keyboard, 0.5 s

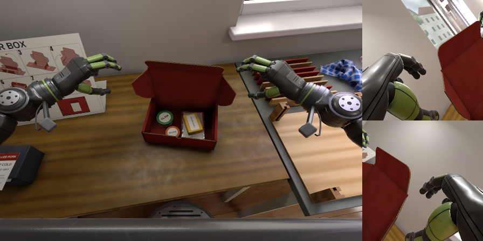R 194 371 372, -56 65 52, -47 -76 44, 75, tips 15 1 125, 24 92 125, 6 91 125, -10 40 66, -21 39 60. L -207 369 383, 58 64 50, -48 77 -42, 68, tips 15 -5 125, 24 -88 125, 7 -88 125, -10 -40 66, -22 -39 60. Base. Head 0 57. Camera 1408, 0 84 54, 100 0 0

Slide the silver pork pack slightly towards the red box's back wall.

R> x1 L> d16 f31 s28 k2 e8 j8 z28 thumb 0 16 -2 index 0 -14 0 middle 0 -18 0
